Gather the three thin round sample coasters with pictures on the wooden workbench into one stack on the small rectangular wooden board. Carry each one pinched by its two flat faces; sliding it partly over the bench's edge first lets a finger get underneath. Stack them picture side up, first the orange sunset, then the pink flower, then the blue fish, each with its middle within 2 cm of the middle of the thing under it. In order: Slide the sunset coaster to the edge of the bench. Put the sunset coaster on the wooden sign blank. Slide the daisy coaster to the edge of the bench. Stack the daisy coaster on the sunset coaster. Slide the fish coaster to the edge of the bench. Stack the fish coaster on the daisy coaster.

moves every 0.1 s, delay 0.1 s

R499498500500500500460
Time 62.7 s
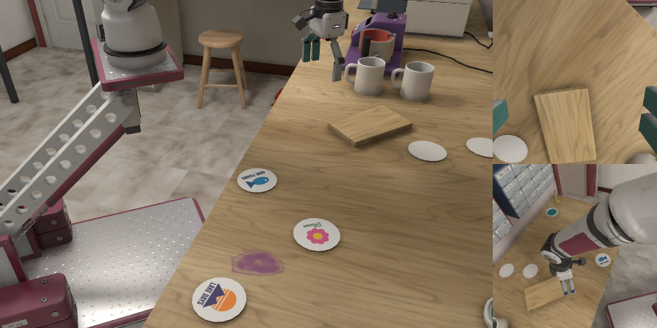C535 R547610507500600500466500594120e485489524

R497499494498499499460
R495500484496497498460
R492501470492495496461
R488502457489494494500
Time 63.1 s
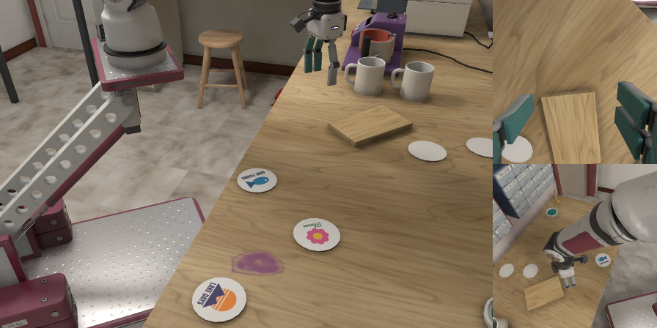C535 R546611499504600494462507592068e484488524

R484502451487493492500
R481502449486492492500
R477503451486491492500
R474504453488491492500
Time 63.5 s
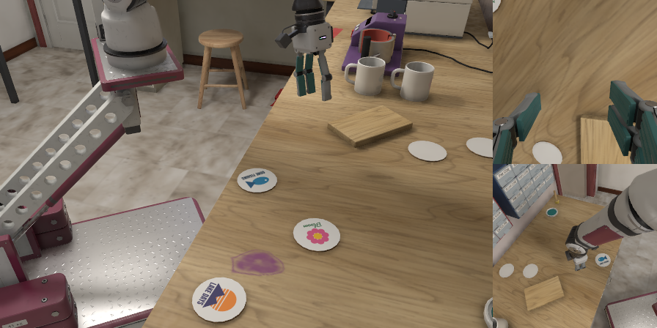C535 R539612481515596478455527585068e481487522

R472504453488492492500
R472504454488492493500
R472506455489491493500
R472506454490491493500
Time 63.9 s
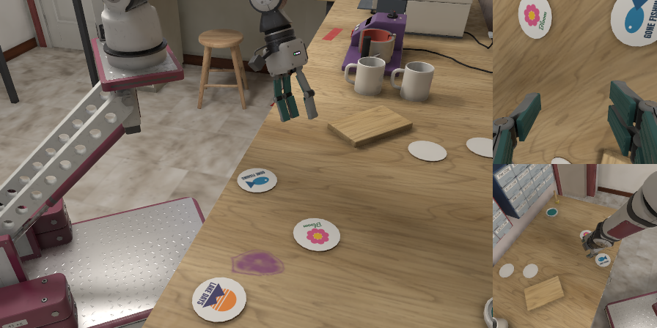C535 R526615458531588463448548571068e478487516

R472507453491492493500
R473508453491491492500
R475509454492491493500
R476509454492491493500
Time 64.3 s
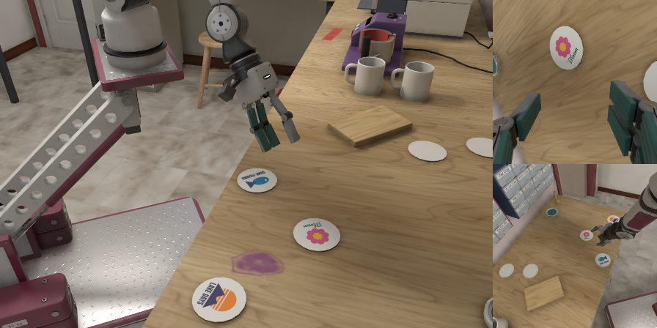C535 R516619440544580458445560558068e477491505

R476509453493491493500
R476509452493491493500
R476510453494491494500
R476511454495491494500
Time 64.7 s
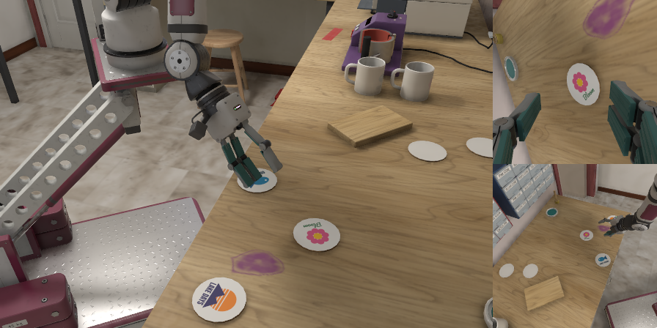C535 R506624419557570457445571544068e472500486

R476511454495491494500
R477511454496491494500
R477512453496491494500
R477513454496491495500
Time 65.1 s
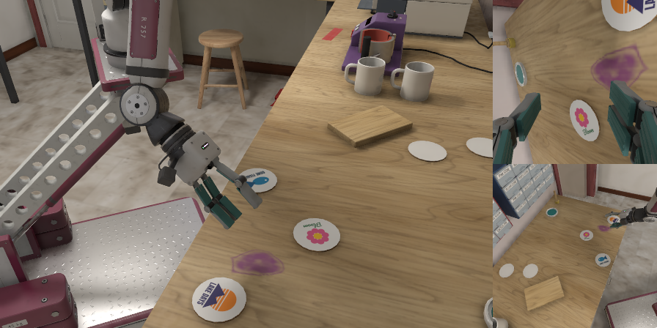C535 R496629399568563462446578531068e463514469

R477514455497491495500
R476513455498490495500
R480511462498492496500
R485508472498495497500
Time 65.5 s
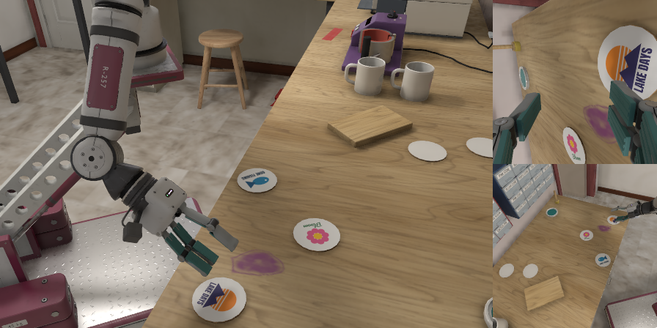C535 R487636379577556471447583521068e451532454

R492504484499497498500
R497500494
hold
R500498501499501500500
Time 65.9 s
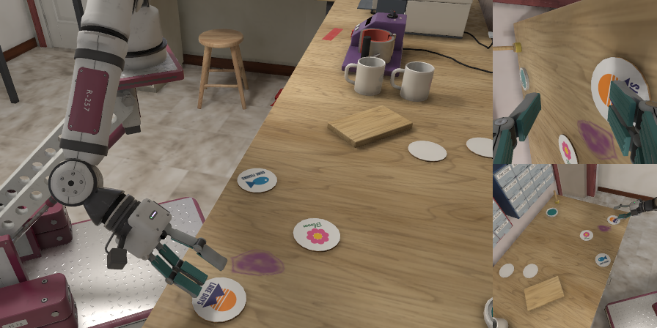C535 R484638374580554474448584518068e446542450

hold
hold
R505499499
R512500498
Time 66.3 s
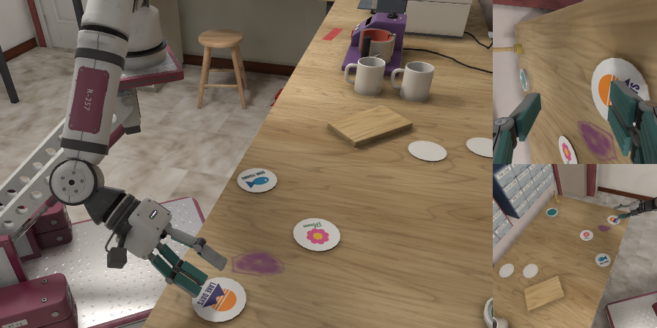C535 R484638373580554473449584517068e446542450

R522503496
R532505493
R538506492
R538506491
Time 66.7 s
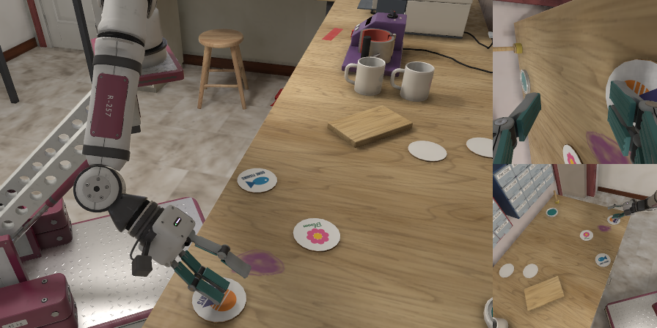C535 R498641370580554474448584517068e452547450

R530507493
R518508497
R507508499
R502509500
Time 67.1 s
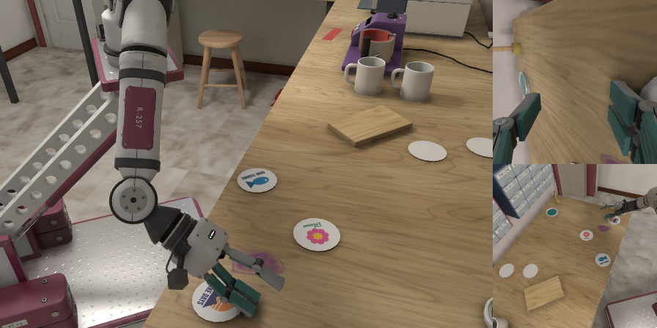C535 R507645368580554474448584517068e456554451

R496507501
R490504504
R484502506
R480500507e489492498
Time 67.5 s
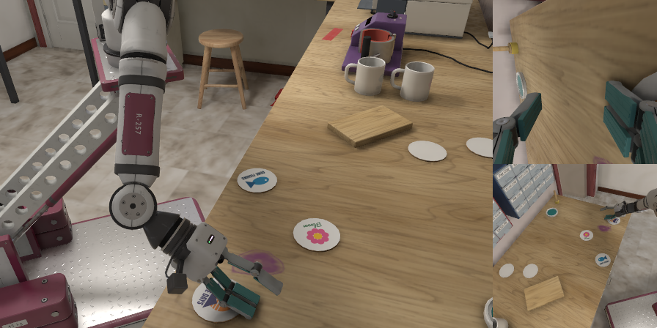C535 R505647369580554473449584517067e455555450

R479500508
R478500508
R479500508
R478500508
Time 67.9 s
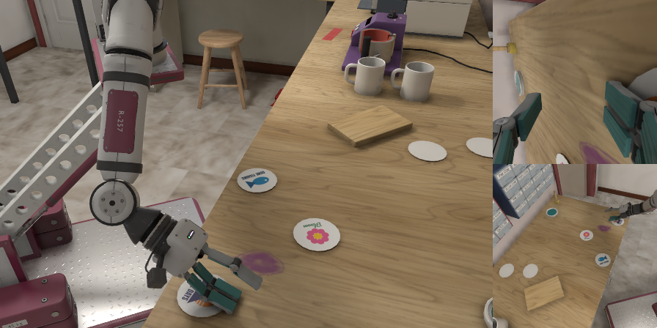C535 R497647372580554473449584517067e451551450

R478500508
R478500508
R481500508
R482500507
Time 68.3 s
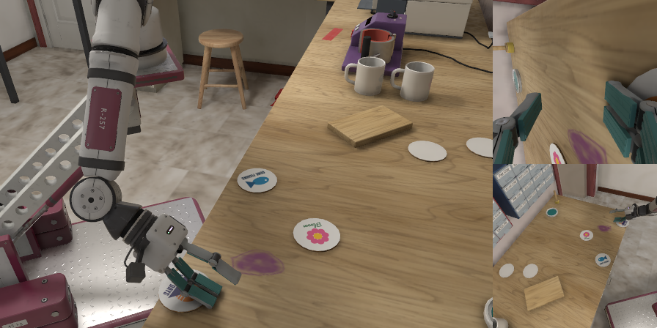C535 R487647375580554473449584517066e447548449

R487496505
R493490503
R493486503500500499500
R486487506499500497500
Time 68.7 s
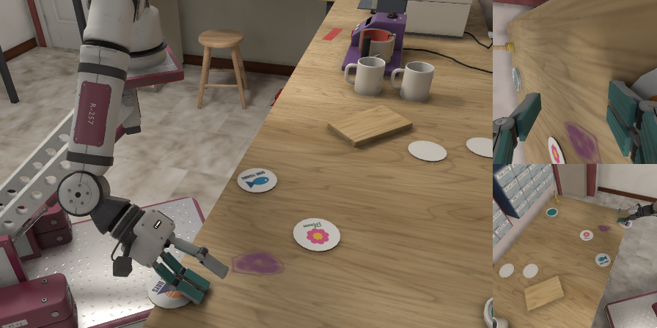C535 R483644376580554473449584517068e445545449

R472492510498500494500
R461495514497499491500
R455497516497499490500
R455497516497500490500
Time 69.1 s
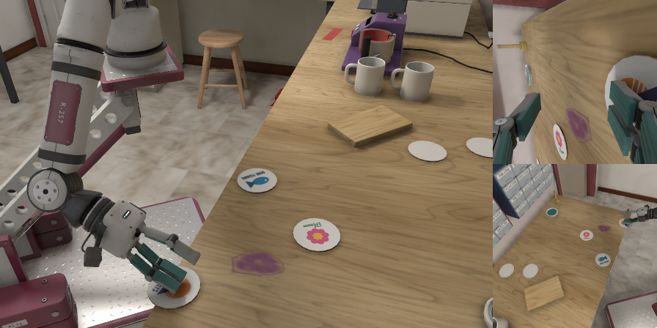C535 R468642381585544471459590514068e434545448

R458505515496500489500
R463517513496499489500
R472522510497499491500
R483517507498500494500
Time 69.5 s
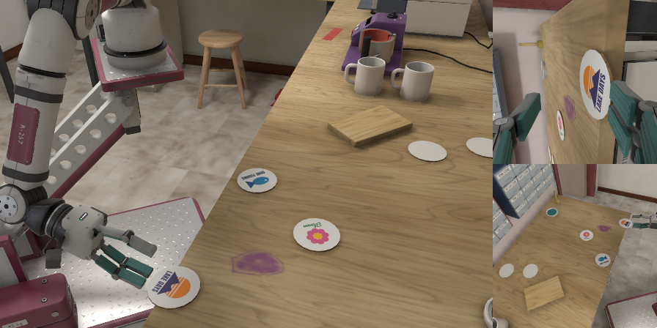C535 R453648386591529470472596509068e420556446

R491511504499500496500
hold
hold
hold
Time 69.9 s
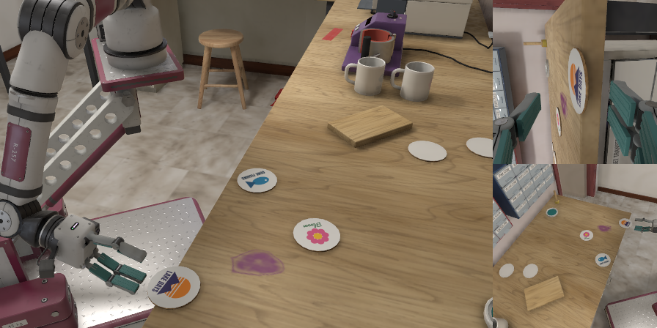C535 R450651387592525470476597508068e417561446

hold
R499499501
hold
R499498501
R499497501
hold
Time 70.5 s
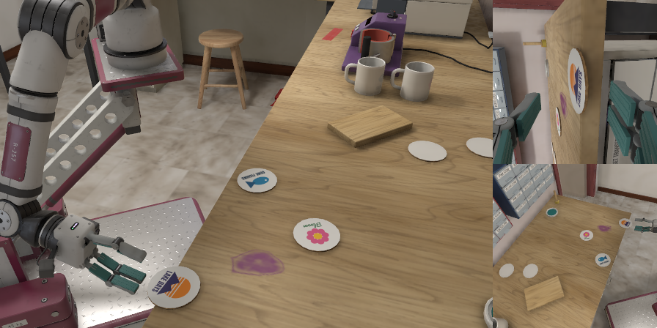C535 R450651387592526470476597508068e417560446

hold
R501498501
R505498499
R511498497
